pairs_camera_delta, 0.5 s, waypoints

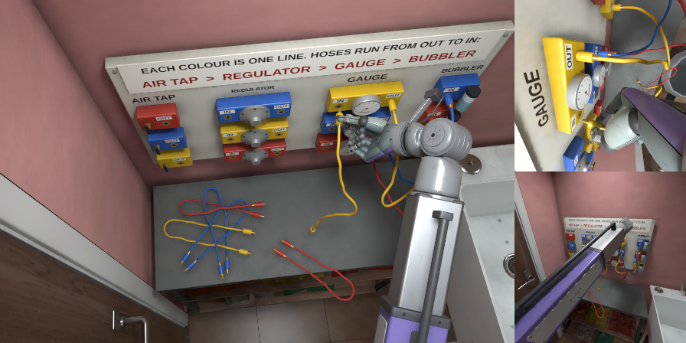R 180 -104 949, -86 -39 33, 18 37 91, 0, tips 16 38 122, 16 62 122, 7 32 70, -8 29 64, -17 31 56. Base. Camera 1277, 0 -40 -92

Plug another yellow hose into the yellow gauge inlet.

position x=+0 y=-6 z=+16 thumb thumb_x=+3 thumb_y=+10 thumb_z=-3 index index_x=+1 index_y=-8 index_z=-2 middle middle_x=+0 middle_y=+0 middle_z=+0 ring ring_x=+0 ring_y=+0 ring_z=-1 little little_x=+0 little_y=+0 little_z=+1 | base forward=+0 left=+0 turn_left=+0.0
